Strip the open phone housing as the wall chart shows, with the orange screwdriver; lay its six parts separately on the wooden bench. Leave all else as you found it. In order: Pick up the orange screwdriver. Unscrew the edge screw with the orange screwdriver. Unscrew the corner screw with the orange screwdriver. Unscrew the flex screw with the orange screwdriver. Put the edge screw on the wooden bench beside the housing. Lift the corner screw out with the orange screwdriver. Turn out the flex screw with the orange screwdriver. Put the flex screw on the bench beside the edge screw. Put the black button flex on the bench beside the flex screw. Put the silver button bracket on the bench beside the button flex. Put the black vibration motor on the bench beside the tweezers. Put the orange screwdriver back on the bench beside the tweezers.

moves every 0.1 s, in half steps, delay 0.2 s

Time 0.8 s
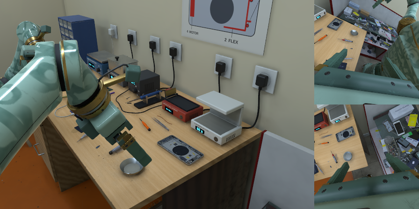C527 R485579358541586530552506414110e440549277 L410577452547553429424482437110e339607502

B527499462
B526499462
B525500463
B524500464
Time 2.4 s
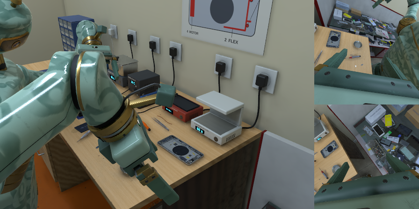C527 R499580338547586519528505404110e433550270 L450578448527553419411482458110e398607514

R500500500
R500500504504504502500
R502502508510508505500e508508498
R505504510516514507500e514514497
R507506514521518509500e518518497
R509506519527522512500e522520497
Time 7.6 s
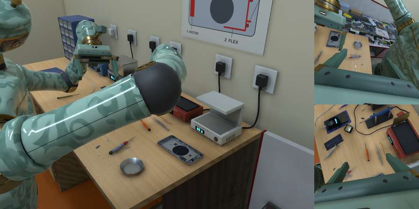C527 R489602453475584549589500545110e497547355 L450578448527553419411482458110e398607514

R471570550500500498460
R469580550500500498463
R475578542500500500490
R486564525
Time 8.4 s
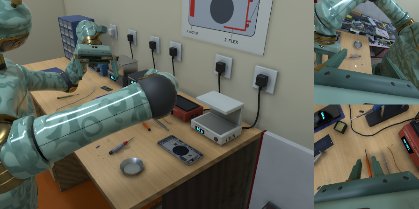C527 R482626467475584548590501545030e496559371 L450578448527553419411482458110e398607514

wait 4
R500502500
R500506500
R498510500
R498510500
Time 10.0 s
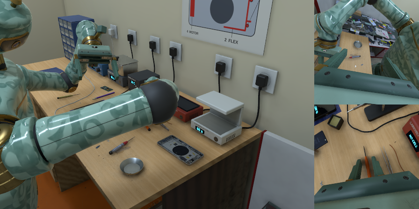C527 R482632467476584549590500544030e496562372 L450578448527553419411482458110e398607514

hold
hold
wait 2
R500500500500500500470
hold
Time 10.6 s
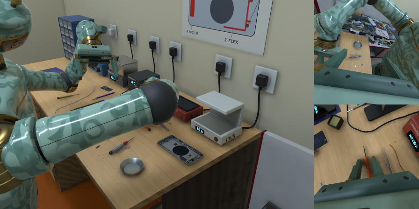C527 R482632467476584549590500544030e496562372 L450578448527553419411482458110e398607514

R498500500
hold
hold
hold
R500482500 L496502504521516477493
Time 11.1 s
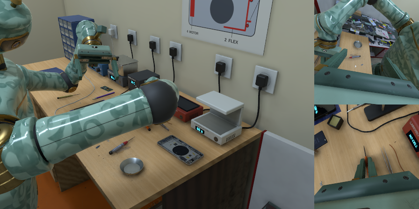C527 R482632467476584549590500544009e496562372 L450578448527553419411482458110e398607514

R500460498502498498500 L495506508541532453487
R507434488505488492500 L495506510551540445500
R515424477507472484500 L495506512549540445493
R516428469512450475500 L497506512551544449500
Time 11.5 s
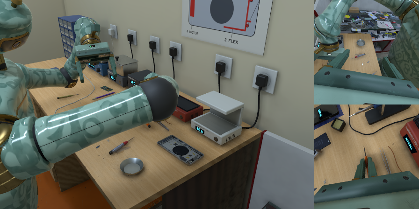C527 R482627467476584549589499546009e496560371 L449579449528561426405509471097e397602516

R506442468518430467500 L495506512551546453493
R498464468522416463500 L495504512551550455500e499448512
R490482471522408461500 L493504512552552459493e500450508
R484490475524406460500 L495504514554554463500
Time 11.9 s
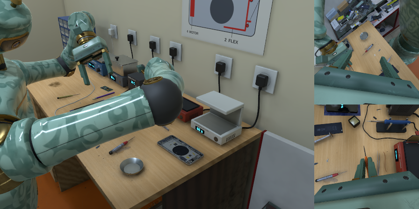C527 R484613460474584548562476575009e498557363 L448580452531575442412547513083e395591520

R482490473528404462500 L495504514554556465494
R484492473530406464500 L493504514552558469500
R486492473532406464500 L493504514554560473493
R484492475532406466500 L495502512555560477500
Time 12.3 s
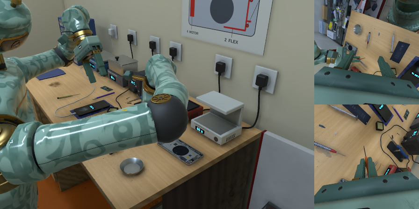C527 R481610454467583544493451587009e501564358 L447581455533585460442552562070e395580522

R484490473534404466500e503526492 L495500512555562481493
R484490475536406468500 L493500514553564487500
R484490475538408470500 L495502512552564491494
R484490475536414474500 L502500500548556493500
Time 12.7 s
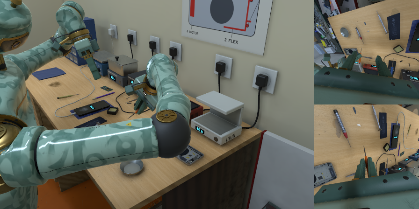C527 R478609449460583539431445546009e502572356 L446581458534592480485527595056e394568522

R486492475536418474500 L511500487542550493500e515434477
R487492477539418476500 L526498466530536496500e526430468
R484490475543412475500 L541496443516520499500e553442453
R484490475547410475500e498520500 L552496427506506500500e577466443
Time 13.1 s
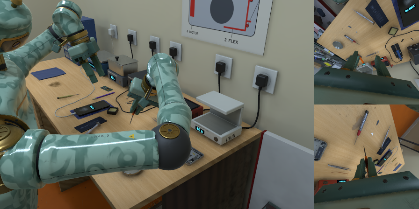C527 R476607444453582534411457481009e502578354 L448582457534594497524494597050e396556519

R486490473549408477500e494534500 L557496422
R484490473549412479500 L554502427
R484492475547418481500 L550510435
R489494483533440486500 L539520451
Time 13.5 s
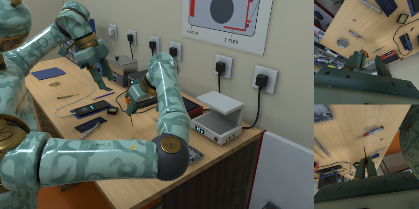C527 R473604438447579529440489421009e501584354 L458581442534594500529489595050e410547508

R496496492516472493500 L527528476
R498498500 L514526495
L504512500
hold
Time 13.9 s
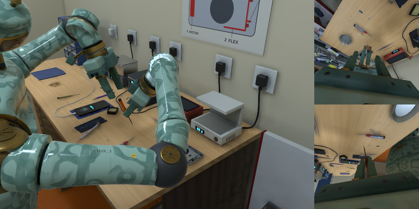C527 R471603435444579526471511405009e501590355 L466586434534594500529490595050e419547499

hold
L500500500
hold
hold
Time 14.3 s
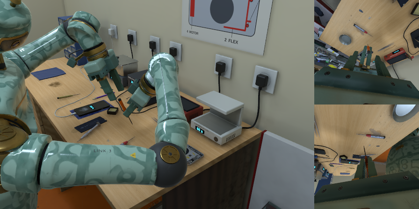C527 R471604435444579526470510405009e500590355 L466586434534594499529490595050e420548500

L500500500500500500493
L502510504
L506522508500502500488
L511530509
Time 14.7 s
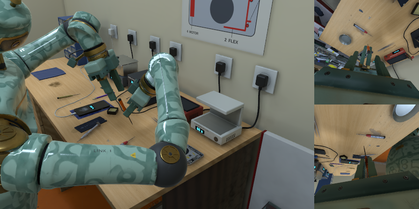C527 R471604435444579526470510405009e501590355 L466587434534594499529490595043e420548500

L512534505500500500495
L512534501
L510530499
L506516500
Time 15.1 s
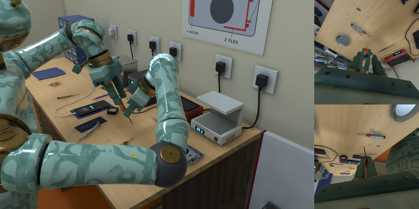C527 R471604435444579526470510405009e501590355 L468593436534594499530490595032e420552501

hold
hold
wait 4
L500504502500500500490
L502508502500500500468
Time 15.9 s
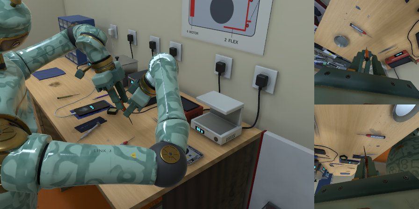C527 R471604435444579526470510405009e501590355 L470596436534594499530490595032e421554501

L502508500
hold
hold
hold
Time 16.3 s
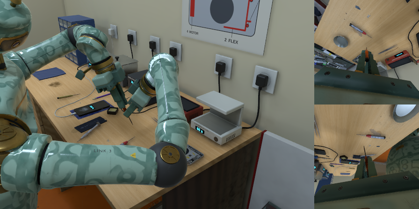C527 R471604435444579526470510405009e500590355 L470597436534594499530490595010e421555501

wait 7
R498496500500500500523
hold
hold
hold
hold
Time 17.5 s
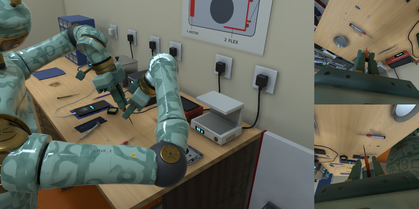C527 R471604436444579526470510405032e500590355 L470598436534594499529490595010e421555501

hold
R504492496
R515478491
R527462484
R535450476502498498500
R531456458505496492504 L502500508496484500500e500510504
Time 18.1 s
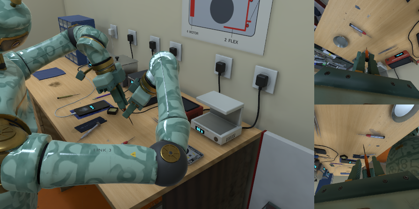C527 R472602435444579526470510405032e501588354 L470598436534594499530490595010e421555501

R522474436513492485500 L505500520486456503500e499518508
R513490425517488479505 L510504531476430507500e497526512
R511496427520484473500 L512504539473414510500e495528514
R509500449524480462504 L513504543470406508500e493528514
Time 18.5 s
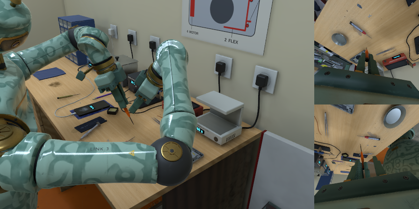C527 R478594426448581528473516405036e502583346 L470598438533594500516494599010e421557502

R507504484525474452500 L513504543472402508500e493524512
R505508510527472444505 L513504543475400510500e495524510
R505508522528470442500 L513504543475402510500e497526508
R505508524530470442505 L513504543476400507500e497526508
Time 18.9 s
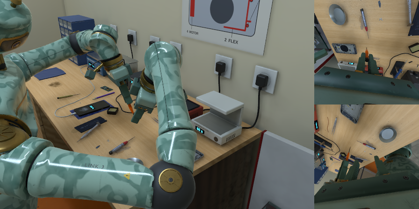C527 R481593416466587537494537407045e502585335 L473599446527596500451514586010e420562505

R503506524530470442500 L513506543478400507500e496522506
R504504526528472442505 L513504543480400507500e498518504
R502504530528472442500 L513504543483400509500e500518502
R501514542523476444505 L513504543485400509500e500518502
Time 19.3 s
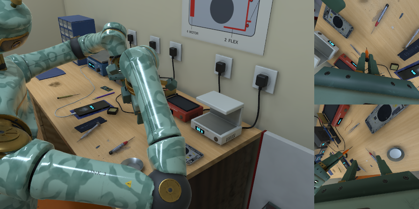C527 R482595421493586551532550420055e500594338 L476600456521598500406520529010e419568507

R500528558513482451500 L515504543485398509500e498506502
R496536570505486456504 L513504543486398507500e498498502
R495540576501488460500e459562577 L513504545488398507500e496492502
R493540575502490462504e452562571 L513504543491400509500e498494500
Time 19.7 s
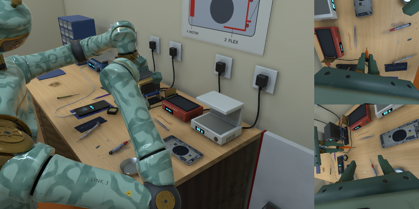C527 R483598429515575565563543435065e496607346 L479601465514599500411512457010e419571507

R493540575502492462500e450556561 L513502543493398508500e500490500
R493538575501492460504e453546549 L513504543495398508500e500488498
R493538575501490460500 L513502543496398506500e502488498
R490538571502490464503 L512504539496404506500e504488496
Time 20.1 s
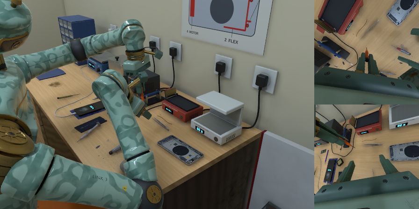C527 R482606445531568567578523441073e487619361 L482602474507600500464503407010e418569508

R498502496500502502500 L491502491500530498500e500506502
L488498473
hold
R496502502
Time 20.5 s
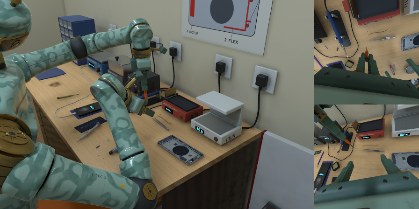C527 R484607449538563567580514442080e485621363 L483602479503600500503500400010e418568507

hold
R500500500500500500500e506494498
Re512486493
Re515480491
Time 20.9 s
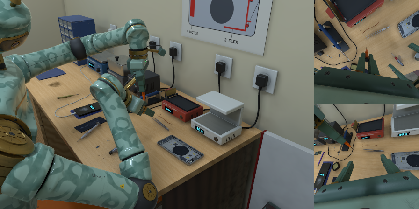C527 R483607449538563568580515441080e485621363 L482602477505600500487501401010e418568507

Re513482491
hold
hold
hold
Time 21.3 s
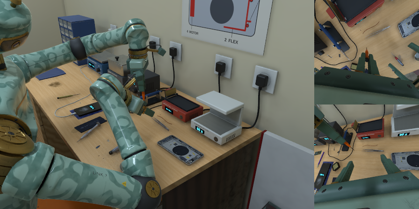C527 R483607449538563568580514441080e487618362 L482602477505600500487501401010e418568508

hold
Re510488495
Re531458482
R500498500e544430473
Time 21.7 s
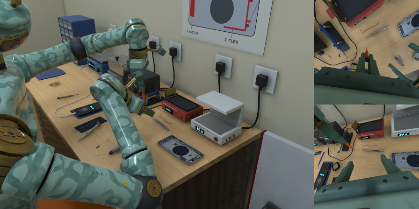C527 R483607449538563568580515441080e488617361 L482602477505600500487501401010e418568508

Re546418471
Re540414473
Re535412476
Re527412480
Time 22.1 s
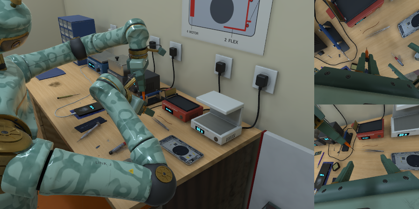C527 R483607449539563567580514441080e495605357 L482602477505600500487501401010e418568507

R500498498e521412483
Re515416487
Re507446492
R500500498
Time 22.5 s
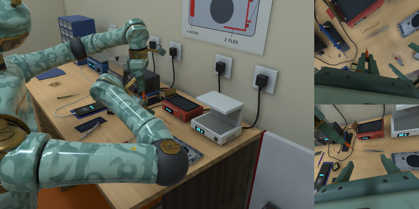C527 R483607449538563568580514441080e501587353 L482602477505600500487501401010e418568507

R500500500500500500500
R500500500
hold
B500500498
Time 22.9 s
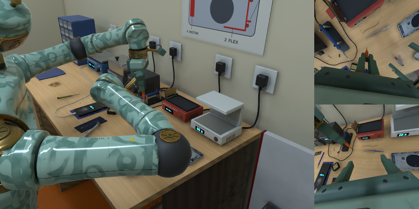C527 R483607449538563568580514441080e502580352 L482602477505600500487501401010e418568507

B500500490
B500499476
B500498461
B501497448
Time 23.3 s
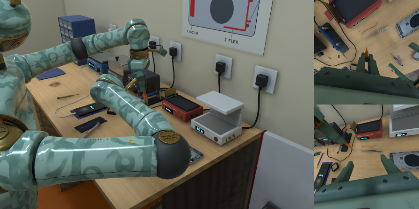C527 R485607447540563567579514440080e502580350 L484602475505600500485500401010e419568507

B501497437
B500496429
B500496426
B501496427
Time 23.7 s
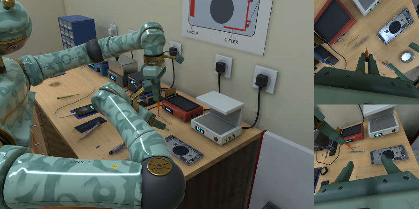C527 R495607426550563560568514428080e497580331 L499602454505600499469500405010e438568497

B501496429
B500497436
B500497445
B500498459
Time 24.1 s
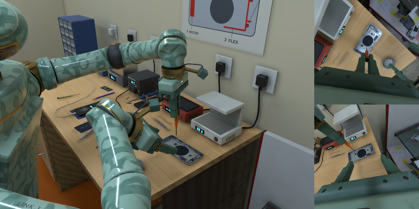C527 R503607397561563548552514416080e485580303 L512602423504600498450501413010e461568478

B501499474
hold
hold
hold
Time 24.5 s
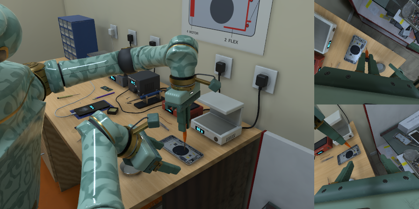C527 R504607382566563542543514411080e474581288 L516602406504600498441501419010e473568464

hold
hold
hold
R503508510498498494500 L510500503500468502500
R507516520495496490500 L520502507500434506500e505492486
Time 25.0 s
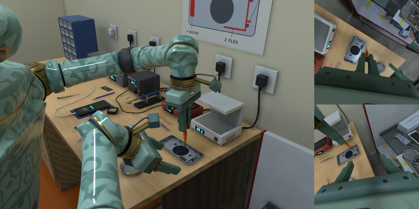C527 R504607382566563541543514411080e474580287 L516602407504600498442501419010e474568464

R510524529491496487500 L527504510500420508500
R512526533491496485500 L527502508502424506500e505488480
R510526531491496485500 L516502505502450502500e501490490
R508520526493496486500 L504500502
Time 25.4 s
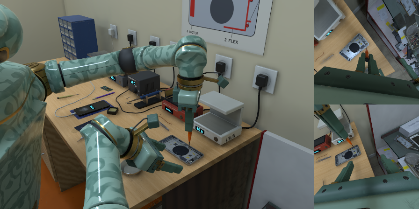C527 R506611386569560540546507411080e476583291 L520602408500600499482499402010e475567462

R505512516
R502504506500498496500
hold
R498500498500500500500
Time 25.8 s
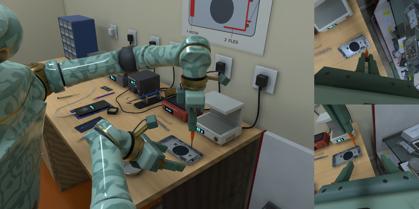C527 R508614391573556539548500412080e477586297 L522603409500600500497500400010e475566460

hold
hold
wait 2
L498504500500542500500
L498508500500584500500
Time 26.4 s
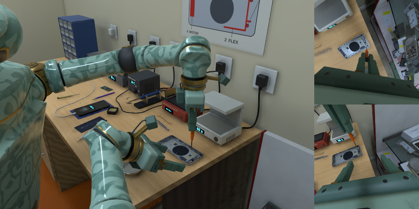C527 R507614391573556540548500412080e477586297 L522603409500600500497500400010e475566460

L498508500500602500500
L498508500500604500500
L498508500500606500500
L496510500500604500500e498496504
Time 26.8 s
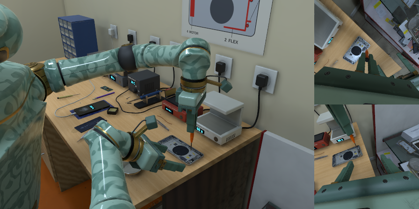C527 R507614391573556540548500412080e477586297 L521604409500600500451500413010e474564461

L496508502500604500500e498498504
L498510502500604500500
L498508500500604500500
L496508500500604500500
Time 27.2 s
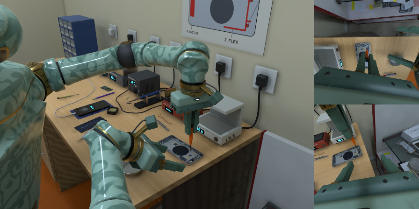C527 R507614391573556540548500412080e477586297 L521606409500600500404500471010e474563462

L496510500500606500500
L498510500500606500500
L498508500500604500500
L498508500500602500500
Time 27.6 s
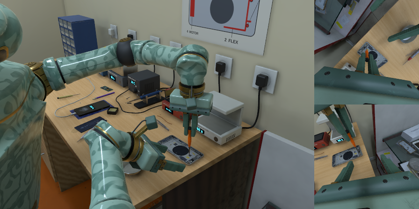C527 R507614391573556540548500412080e477586297 L520608409500600500410500545010e473560463

L496508500500604500500
L496510500500598500500
L498510500500564500500e502506500
L500510502
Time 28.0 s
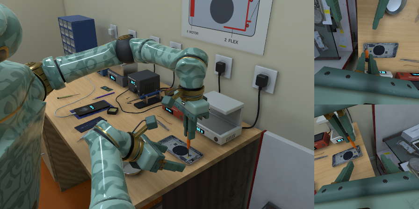C527 R507614391573556540548500412080e477586297 L520610409500600500465500594010e472558463

hold
L500502500
hold
hold
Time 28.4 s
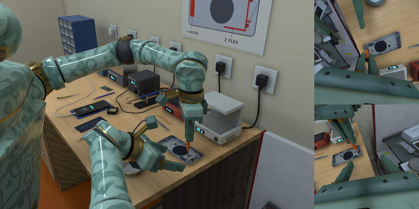C527 R507614391573556540548500412080e477586297 L520612409500600499492501600010e473559464

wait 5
L498498498
hold
hold
hold
L504498502
L506496502
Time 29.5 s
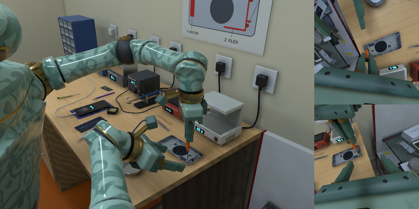C527 R507614391573556540548500412080e477586297 L520612409500600500492500600010e473559464

hold
hold
hold
hold
hold
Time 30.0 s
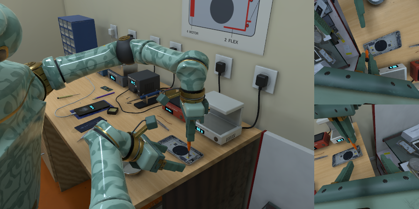C527 R507614391573556540548500412080e477586297 L521612409500600500492500600010e473559463

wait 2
L500500502
L500502502
L500504502500476500500
L500504502500434500500
L500504502500400500500
L498504500500388500500
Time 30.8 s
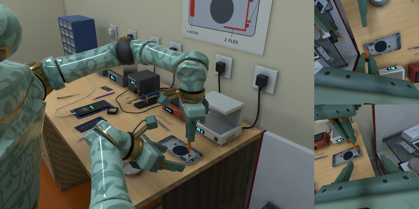C527 R507614391573556540548500412080e477586297 L521612409500600500480500598010e473559463

L498504500500388500500
L498502500500388500500
L498504500500388500500
L498504500500388500500
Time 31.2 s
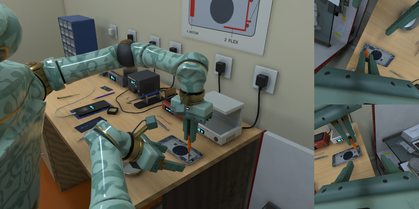C527 R507614391573556540548500412080e477586297 L521613410500600500416500554010e473562464

L498506500500388500500
L498506500500386500500
L498506500500388500500
L498508498500388500500
